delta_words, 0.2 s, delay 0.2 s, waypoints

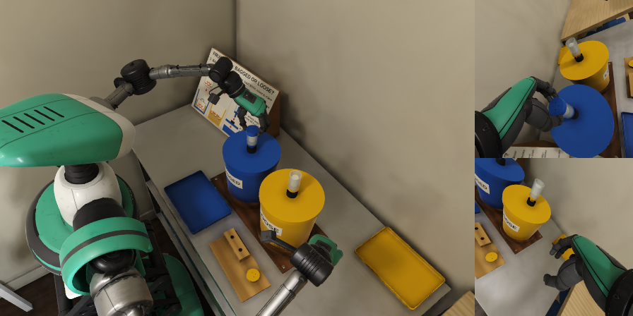R 176 812 360, -3 100 -3, 56 4 83, 44, tips 15 17 124, 24 76 125, 7 76 125, -10 40 66, -21 39 59. L 48 793 811, 3 100 -1, -93 3 36, 34, tips 14 -21 124, 23 -71 125, 6 -70 125, -10 -44 56, -22 -41 51. Base. Camera 1898, 0 76 65, 100 0 0

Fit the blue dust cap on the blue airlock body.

R right 1 down 1 away 1 tipaway 0t500501500i500500500m500499500r500500499l501500499 L right 1 down 11 tipleft 1 close 15t504459484i497522493m500518493r500500500l501501501 B500500500
